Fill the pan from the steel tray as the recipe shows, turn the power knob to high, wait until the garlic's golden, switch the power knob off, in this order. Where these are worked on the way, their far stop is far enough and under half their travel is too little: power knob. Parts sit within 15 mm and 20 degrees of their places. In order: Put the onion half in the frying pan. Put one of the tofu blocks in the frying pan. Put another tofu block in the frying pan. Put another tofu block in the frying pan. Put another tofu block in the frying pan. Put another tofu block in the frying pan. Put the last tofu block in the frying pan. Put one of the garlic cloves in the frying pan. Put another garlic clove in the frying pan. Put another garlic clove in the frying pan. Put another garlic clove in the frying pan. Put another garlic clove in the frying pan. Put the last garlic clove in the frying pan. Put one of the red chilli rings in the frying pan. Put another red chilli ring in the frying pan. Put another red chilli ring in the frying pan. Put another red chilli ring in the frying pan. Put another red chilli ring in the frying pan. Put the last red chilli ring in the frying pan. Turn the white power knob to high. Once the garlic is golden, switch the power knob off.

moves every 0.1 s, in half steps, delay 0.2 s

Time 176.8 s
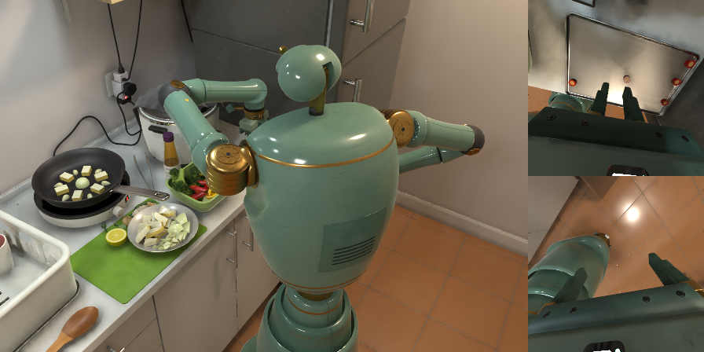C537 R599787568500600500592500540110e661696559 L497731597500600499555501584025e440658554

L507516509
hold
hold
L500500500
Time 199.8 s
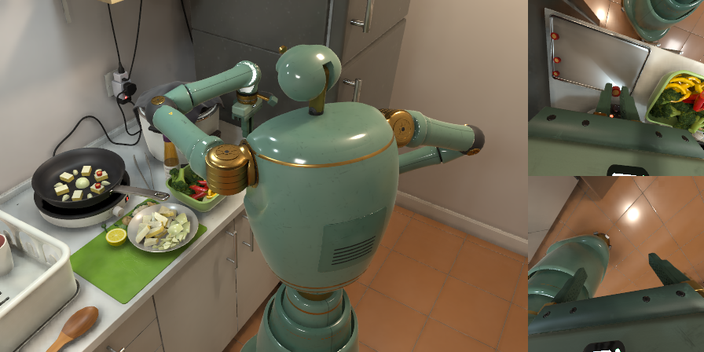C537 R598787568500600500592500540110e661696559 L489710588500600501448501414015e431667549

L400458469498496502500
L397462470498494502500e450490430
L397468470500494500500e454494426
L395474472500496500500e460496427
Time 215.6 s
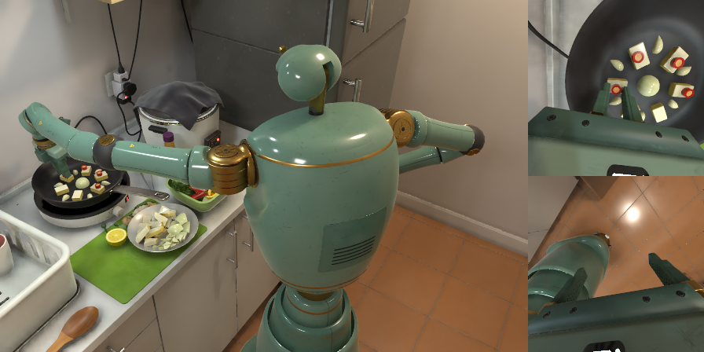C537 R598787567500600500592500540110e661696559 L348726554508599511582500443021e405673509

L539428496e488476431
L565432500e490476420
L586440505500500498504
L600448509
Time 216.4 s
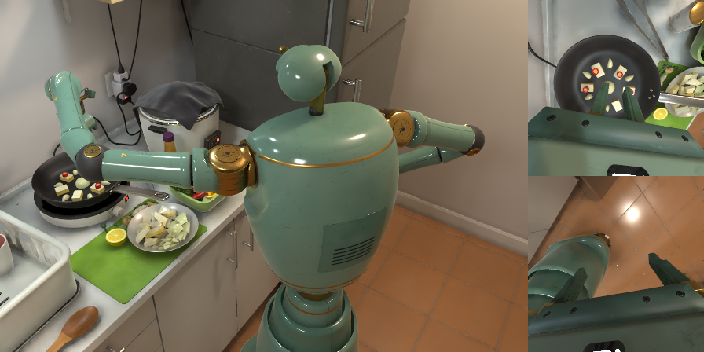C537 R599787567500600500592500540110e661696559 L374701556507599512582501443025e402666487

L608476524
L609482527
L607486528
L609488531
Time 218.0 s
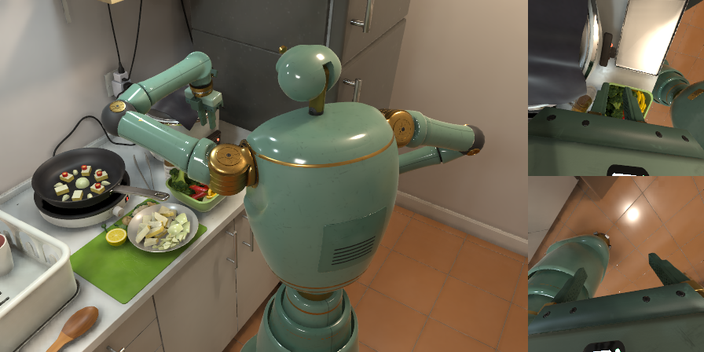C537 R599787567500600500592500540110e661696559 L463699583508599511582500443025e410655520

L596536549
L594538549
L592542550
L589546552
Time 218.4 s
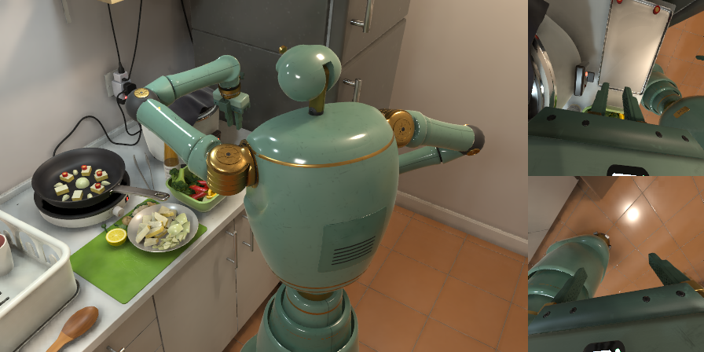C537 R599787568500600500592500540110e661696559 L483706593508599511582500443025e422655538

L587550552
L583552551502500500500
L581556553
L575560552
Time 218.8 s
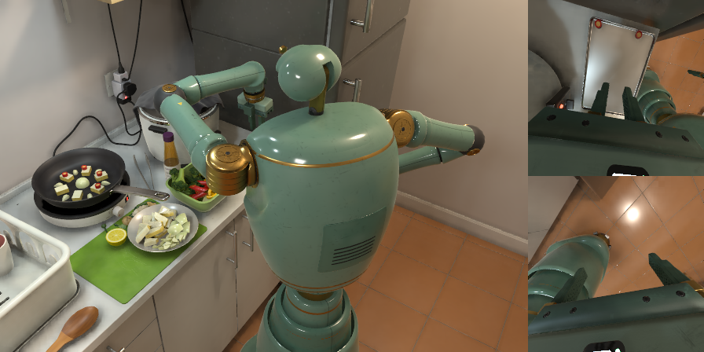C537 R599787568500600500592500540110e661696559 L502716603508599511582500443025e437660553

L569560549
L557556541
L544550533
L529540525
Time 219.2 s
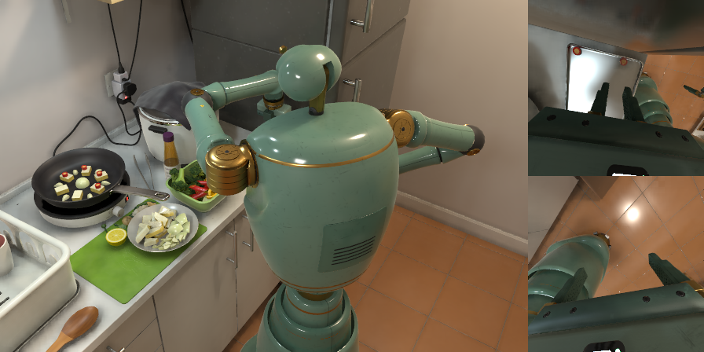C537 R599787568500600500592500540110e661696559 L517728614507599510582500443025e455668562

L518528515
L509516507
hold
hold
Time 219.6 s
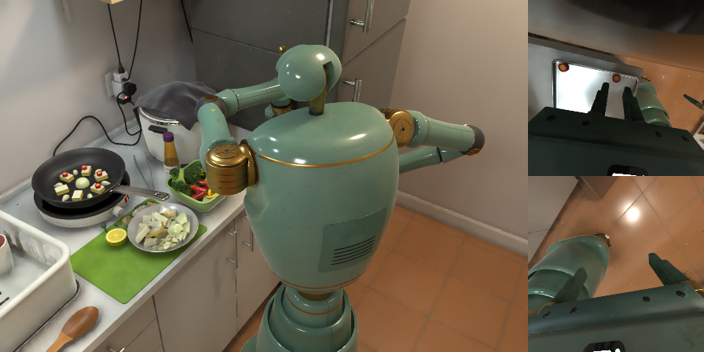C537 R599787568500600500592500540110e661696559 L523736618508599511582500443025e464675564

hold
hold
L502514500
L502528502
L504534503
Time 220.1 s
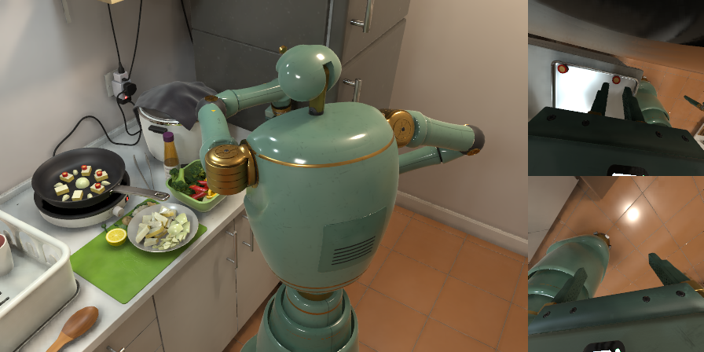C537 R599787568500600500592500540110e661696559 L523736619508599512582500443025e464675564

L503532505
L502524502
L500516500
hold
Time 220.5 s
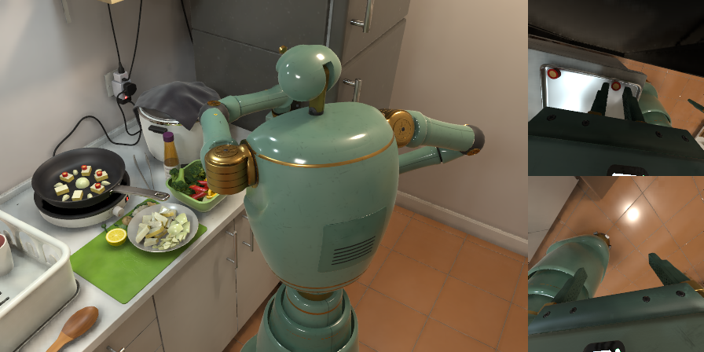C537 R599787568500600500592500540110e661696559 L524743619508599511582500443025e466679564

hold
hold
L500498500500500500487
hold
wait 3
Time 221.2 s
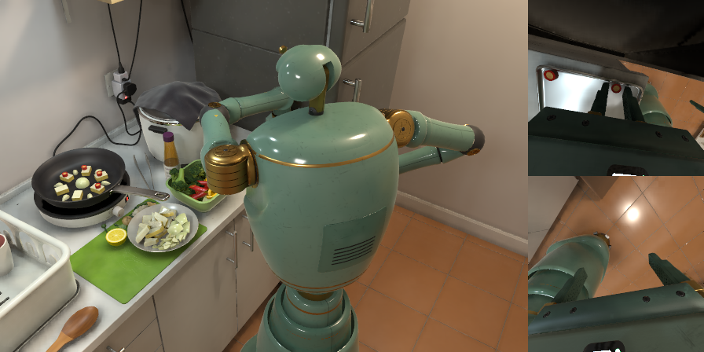C537 R599787568500600500592500540110e661696559 L524745619508599511582500443025e467681564

hold
hold
hold
L496480497
L493458493
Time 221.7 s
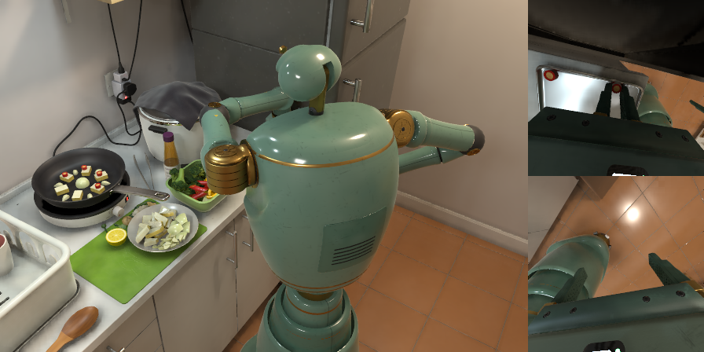C537 R599787568500600500592500540110e661696559 L524745619508599511582500443015e467681564

L480438483
L467430475
L449426464
L436426456
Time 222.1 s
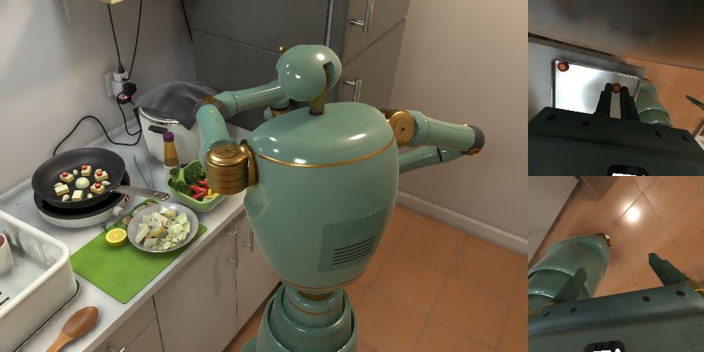C537 R599787568500600500592500540110e661696559 L521735617508599512582501443015e463676564

L427430450
L423436448
L417442447
L415446447
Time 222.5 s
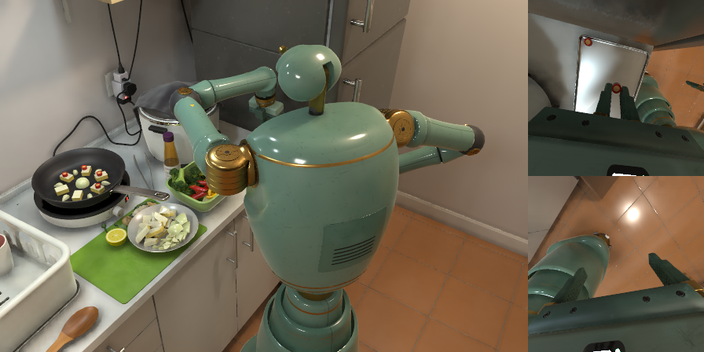C537 R599787568500600500592500540110e661696559 L507720608508599512582501443015e447666559

L413450448
L411452448
L409456446
L407460446
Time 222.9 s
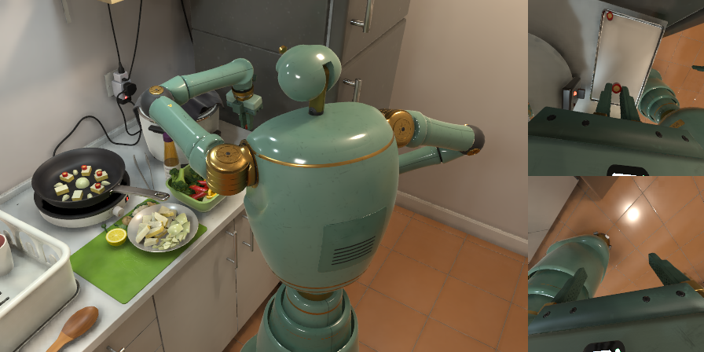C537 R599787567500600500592500540110e661696559 L488709597508599512582500443015e430658547

L407464447
L405468447
L403470447
L403474449
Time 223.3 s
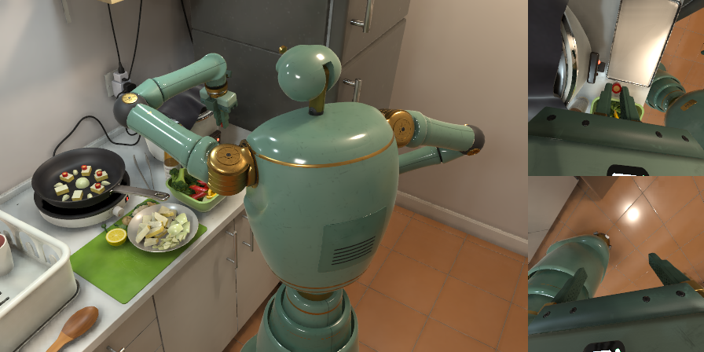C537 R599787567500600500592500540110e661696559 L469700586508599512582500443015e416654530

L403478449
L401482449
L398486450
L396488450
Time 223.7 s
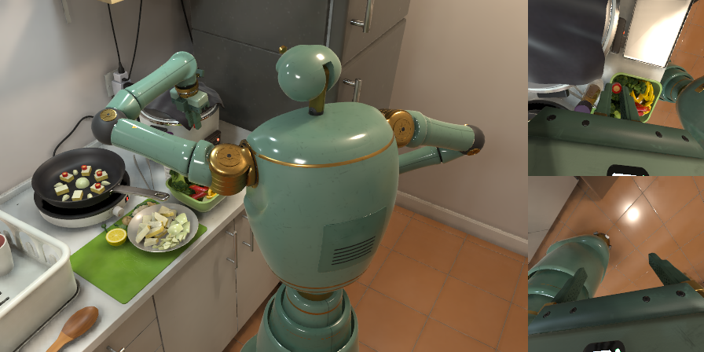C537 R599787568500600500592500540110e661696559 L448695576508599512582500443015e407655511

L396492450
L398496452
L396502452
L396506452
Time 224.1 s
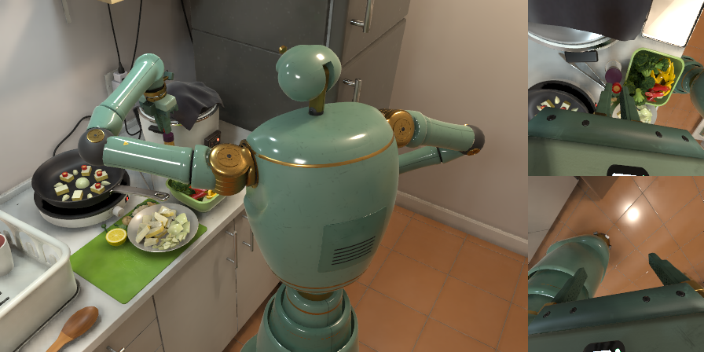C537 R599787567500600500592500540110e661696559 L426693566508599512582500443015e403658494

L396508454
L395512456
L395516456
L395520458
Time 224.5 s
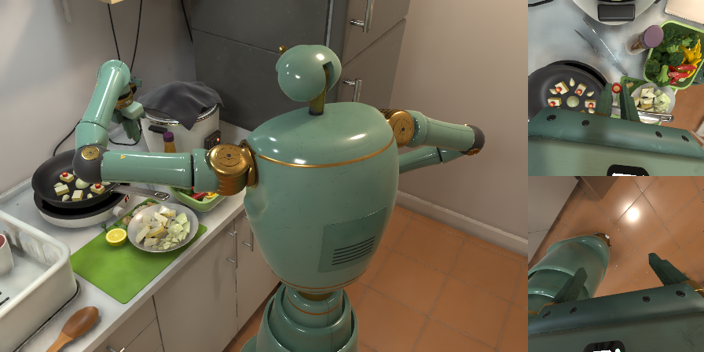C537 R598787567500600500592500540110e661696559 L404694556508599512582500443015e402663482

L397526460
L397530460
L398536462
L398540464
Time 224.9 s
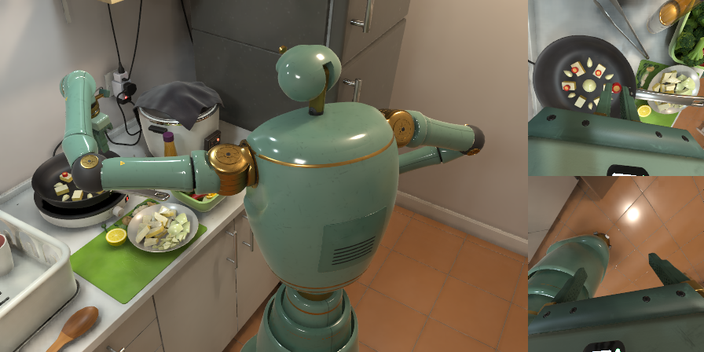C537 R598787567500600500592500540110e661696559 L382699548509599511582500442015e402665477

L404546467
L409550470
L423548476
L440544483
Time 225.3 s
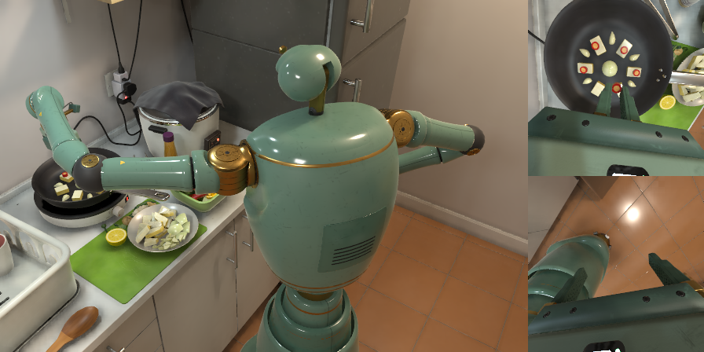C537 R598787567500600500592500540110e661696559 L361708541509599511582499443015e402667480

L461538490
L477528494
L488516496
hold
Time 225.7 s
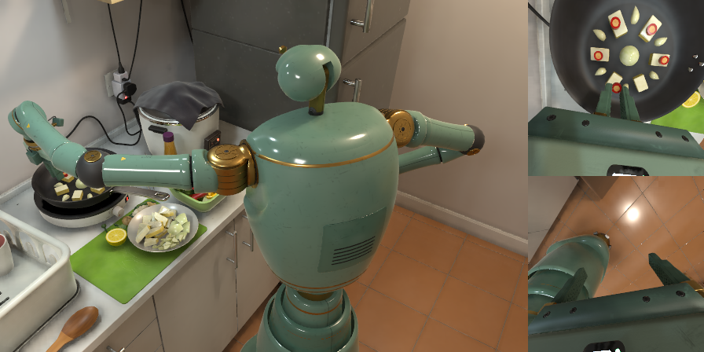C537 R598787567500600500592500540110e661696559 L350717539508599511582500443015e402670486

hold
hold
hold
L498512498
L499526496
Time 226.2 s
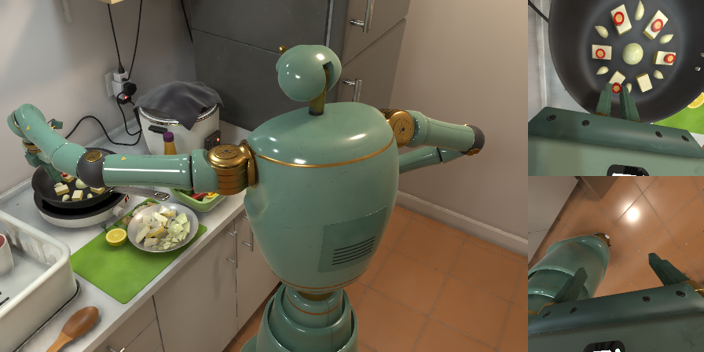C537 R599787567500600500592500540110e661696559 L349718539508599511582500443015e402670487

L499532496
L502528500
L502520502
L502512502
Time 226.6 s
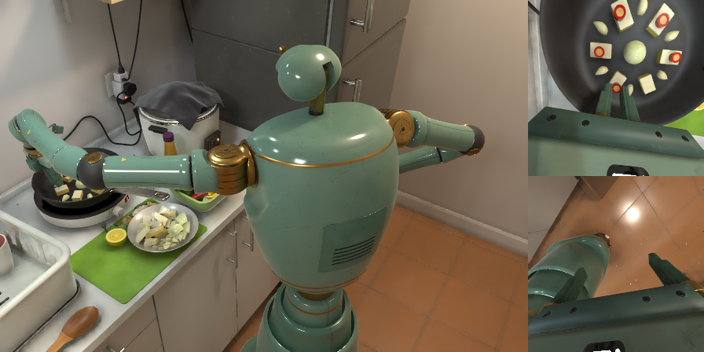C537 R598787567500600500592500540110e661696559 L349723538508599511582500443015e402672487

hold
L500500500500500500506
L500498498
hold
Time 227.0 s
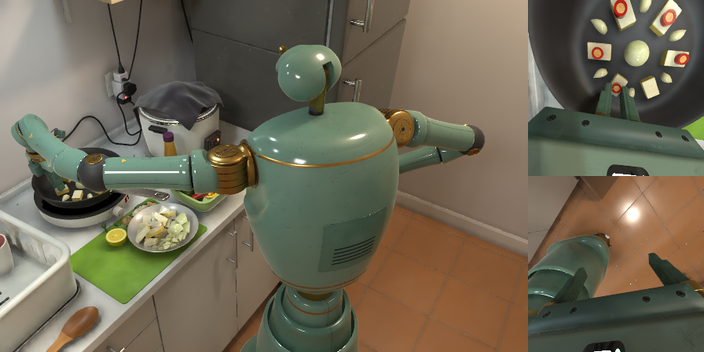C537 R598787567500600500592500540110e661696559 L349726539508599511582500443015e402673487

hold
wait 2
L498476498
L501454494
L522444487
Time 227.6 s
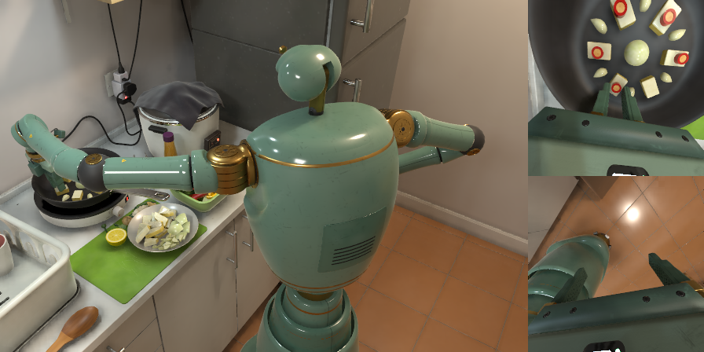C537 R598787567500600500592500540110e661696559 L349726538508599511582500443021e402673487

L549444483
L576454481
L597466484500500500509
L606476492
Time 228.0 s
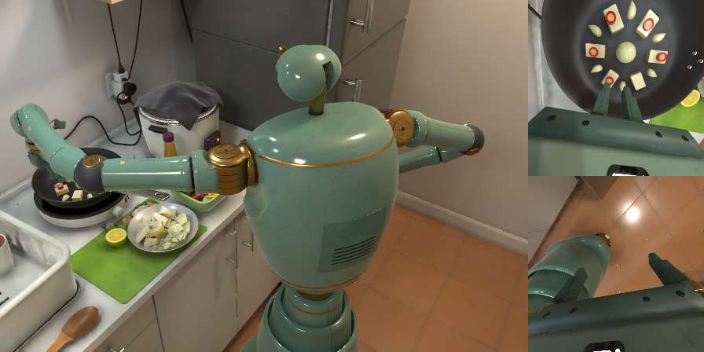C537 R598787568500600500592500540110e661696559 L354715536507599511582501443021e402670480

L609480498
L611484505500500498500
L610488509
L611490515500500498500
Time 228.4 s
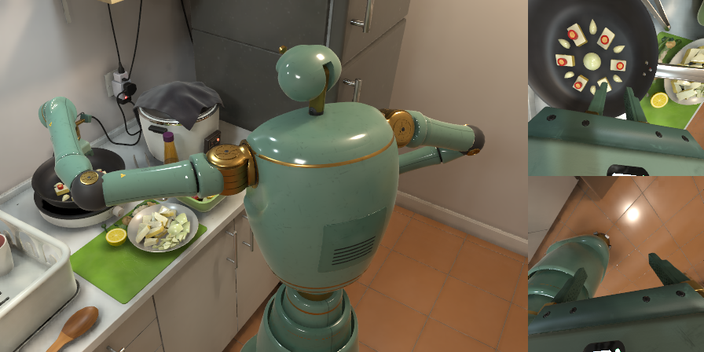C537 R599787567500600500592500540110e661696559 L375709534506599512582502443030e405669465

L610492521
L609496527
L608498533
L606500536500500500500
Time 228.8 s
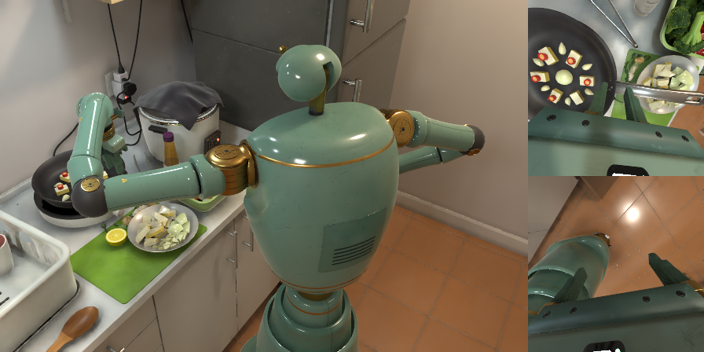C537 R599787567500600500592500540110e661696559 L398707537505599512582503443030e407669460

L603500540
L603502544e482492568
L602506548500502498495e484486580
L599506553500502500500
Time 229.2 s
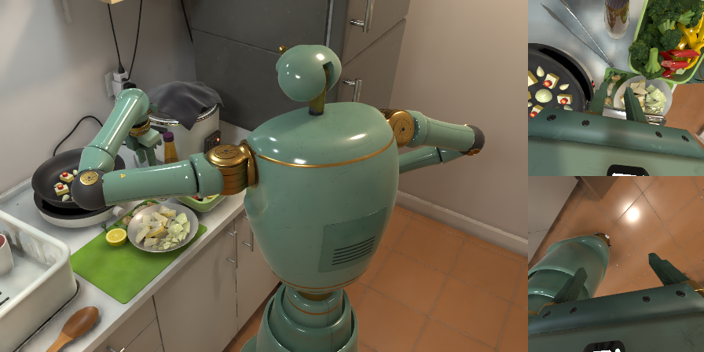C537 R599787567500600500592500540110e661696559 L421707544504599512582504443030e404669468

L597508557500500500500
L594510561
L592512562
L587514566500500500500
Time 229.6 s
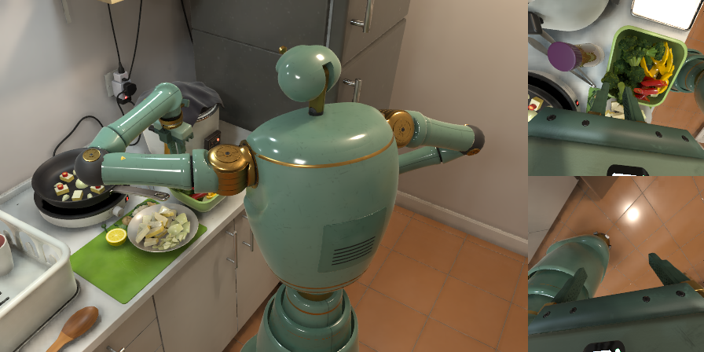C537 R598787568500600500592500540110e661696559 L441708555503599512582504443025e402666487

L587516570
L582518573502500500500
L579518577
L575520578
